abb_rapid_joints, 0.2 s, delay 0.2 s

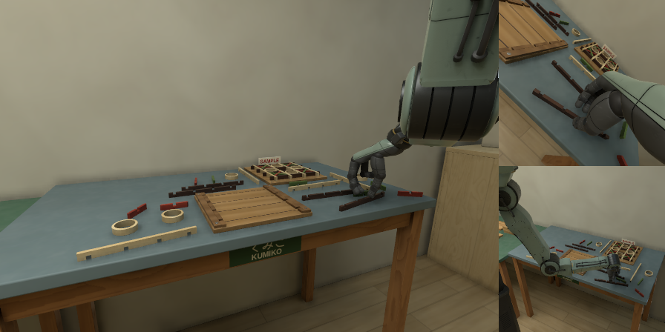R joints 40 15 78 34 -78 -68, 553 -247 41, 0 0 -100, 91 42 0, 21, tips 19 36 149, 30 76 150, 8 76 150, -14 48 80. Torso joints 776. Base. Camera -103 214 278, 96 -16 -22, -16 -99 0
MoveAbsJ [40.5,15.4,78.0,33.8,-78.5,-68.0], vmax, fine, tool0;
g_MoveTo 20.6;
Set_thumb [18.9,36.4,148.8];
Set_index [30.5,76.3,150.0];
Set_middle [7.9,75.9,149.9];
Set_ring [-13.8,48.3,79.9];
Set_torso [776.0];
Set_base [0.0,0.0,0.0];

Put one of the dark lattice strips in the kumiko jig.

MoveAbsJ [40.5,15.6,74.8,34.2,-75.9,-69.7], vmax, fine, tool0;
g_MoveTo 8.1;
Set_thumb [19.7,43.5,148.8];
Set_index [30.5,69.4,150.1];
Set_middle [7.9,69.0,150.0];
Set_ring [-13.8,48.3,80.0];
